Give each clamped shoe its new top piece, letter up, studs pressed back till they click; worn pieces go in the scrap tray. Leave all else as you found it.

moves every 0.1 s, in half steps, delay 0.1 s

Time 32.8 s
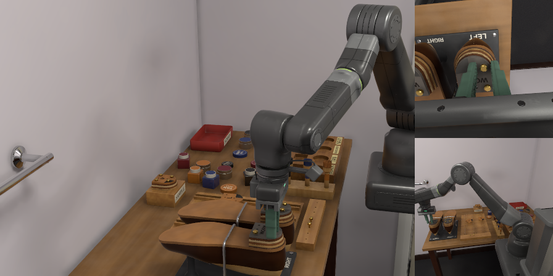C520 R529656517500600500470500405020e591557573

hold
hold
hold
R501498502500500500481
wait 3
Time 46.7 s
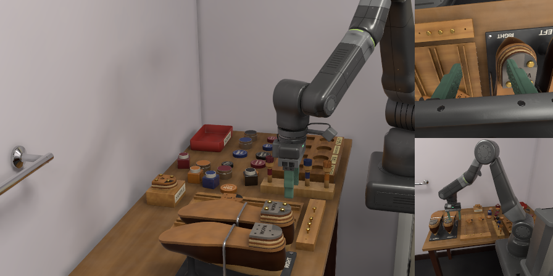C520 R541650554500600500470500405065e602536596

R442490384
R442498384
R444506390
R458524417
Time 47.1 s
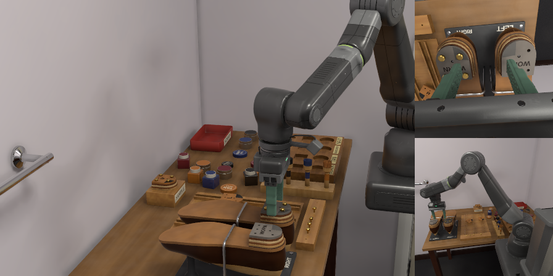C520 R529650529500600501470501405065e593549581

R474540448
R489536476
R498522494
R502508503
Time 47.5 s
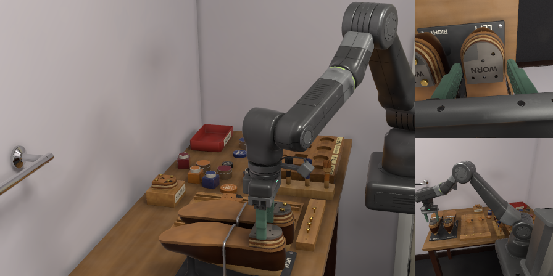C520 R525657522500600500470500405065e589557575

hold
R501500502
hold
R501498502500500500460
R501498502500500500460
R501498502500500500460
hold
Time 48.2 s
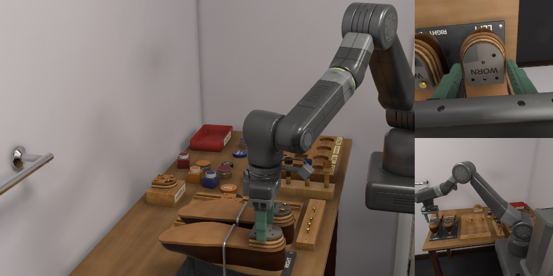C520 R525657522500600500470500405065e589557575

hold
R503498501500500500490
R503498501500500500490
R501492502500500500490
R500482507
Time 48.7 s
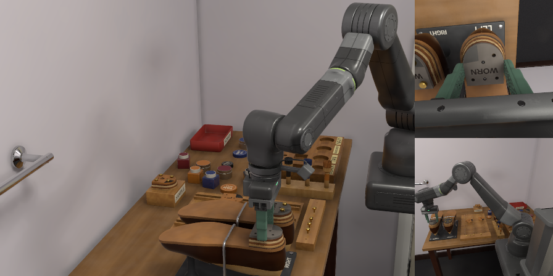C520 R525657522500600500470500405057e589557575

R499468527
R496462554
R489472593
R484492625
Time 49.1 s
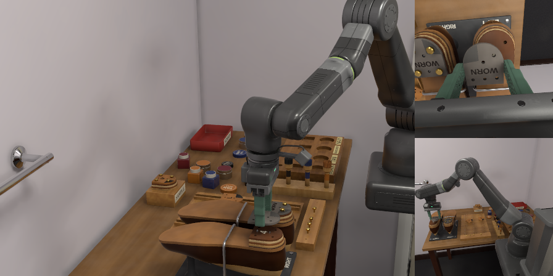C520 R524651533500600500470500405057e590550583

R483504638
R484508639
R484510639
R484512639
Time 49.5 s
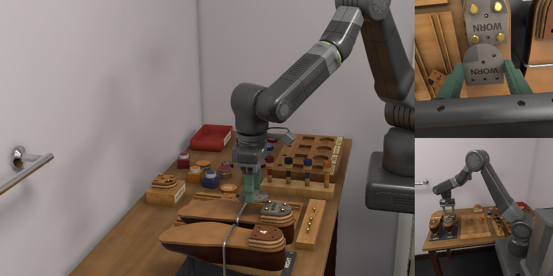C520 R520653563500600500470500405057e589542597

R483512638
R483514638
R484518639
R484518639
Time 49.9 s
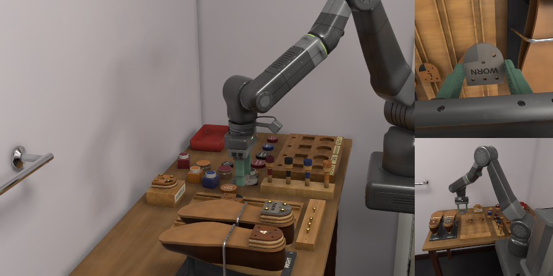C520 R516656592500600500470500405057e586539610

R483518638
R485518637
R485518637
R484518639
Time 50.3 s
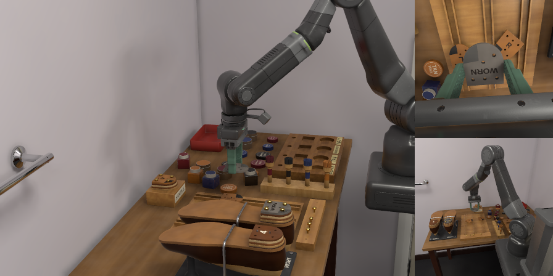C520 R512660621500600500470500405057e581540622

R484518639
R483518638
R483518638
R483518638
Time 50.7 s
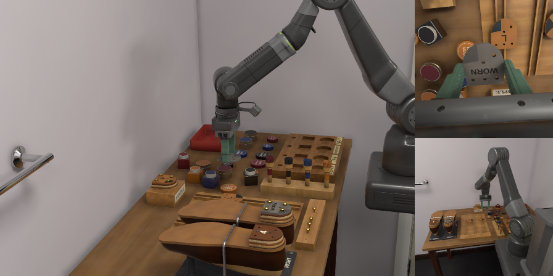C520 R508665651500600500470500405057e574543636

R485518637
R485518637
R483518638
R483518638
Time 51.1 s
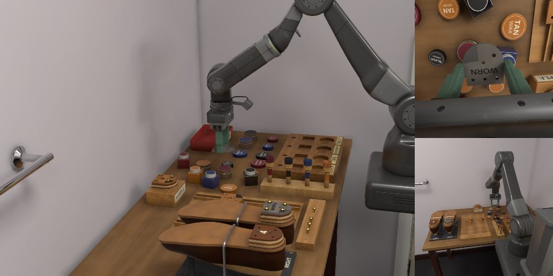C520 R504669681500600500470500405057e568549652

R482518636
R484520635
R485518637
R485518637
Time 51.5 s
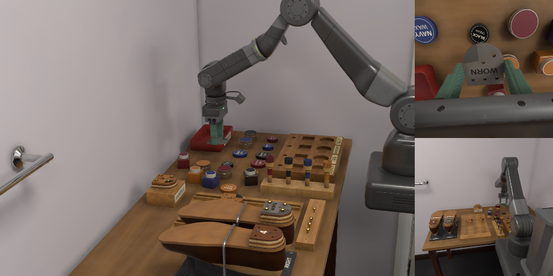C520 R500673710500600500470500405057e562560668

R484518635
R484520635
R483520631
R485520619
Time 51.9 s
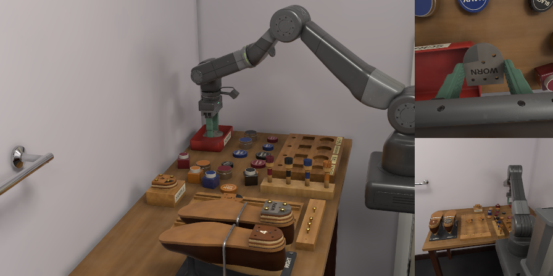C520 R496678739500600499470500405057e558576685

R490522584
R497522548
R498512518
hold
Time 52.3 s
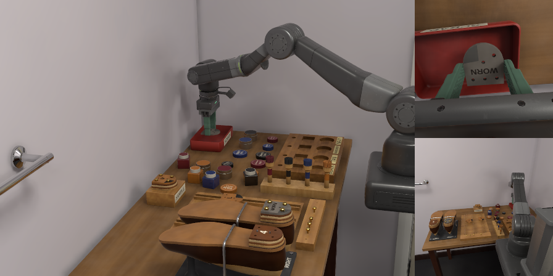C520 R495682752500600500470500405057e556588692

hold
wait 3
R502498496
R503498493
hold
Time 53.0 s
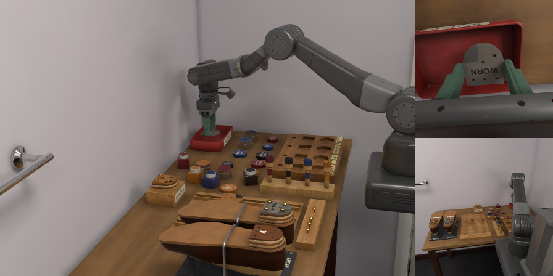C520 R495682752500600500470500405057e556587692

hold
hold
R502512499500498500500
R502530499500496500500
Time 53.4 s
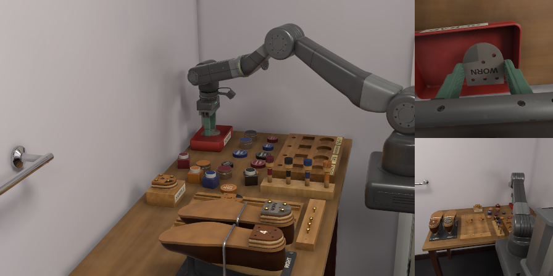C520 R495682752500600500470500405057e556588692

R503544501500492500500
R503548501500492500500
R502536499501494502500
R502522499
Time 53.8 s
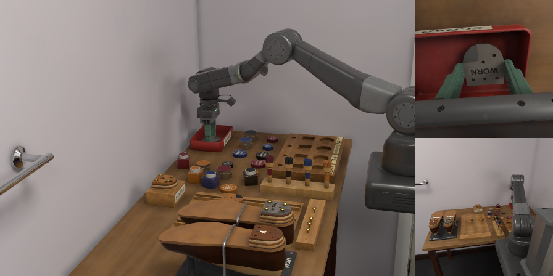C520 R495692752500600500475500403057e555593694

R502508499
hold
hold
hold
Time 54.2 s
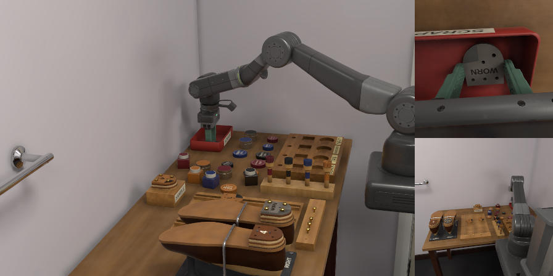C520 R495694752500600500476500403057e555594694

R501498497500500500510
R501498497500500500509
hold
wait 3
R502484499
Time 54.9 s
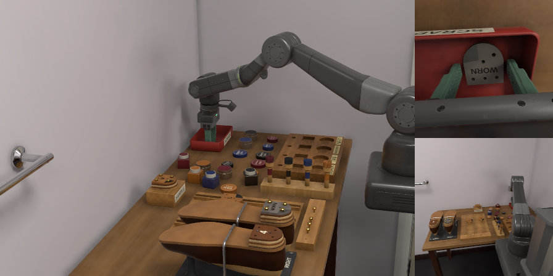C520 R495694752500600500476500403066e554594694

R502460499
R502442489
R505436472
R508446441
